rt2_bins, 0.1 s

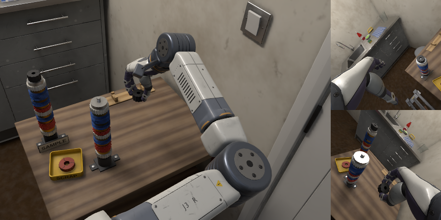R 587 -434 254, 0 -1 -100, 83 55 0, 27, tips 15 26 124, 24 68 125, 6 67 125, -10 42 56, -22 42 51. L 625 -8 417, 0 0 -100, -100 0 0, 96, tips 15 12 123, 21 -106 124, 4 -106 125, -13 -107 122, -28 -104 102. Base. Camera -76 -297 828, 69 -23 -68, -25 -97 7

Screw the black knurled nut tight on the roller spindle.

0 126 135 142 127 130 142 222 128 128 128 128 128 128 128 128 128 128 128 128 128 128 128 128 128 128 128 128 128 0 128 128 128 128 128 128 128 128 128 128 128 128 128 128 128 128 128 128
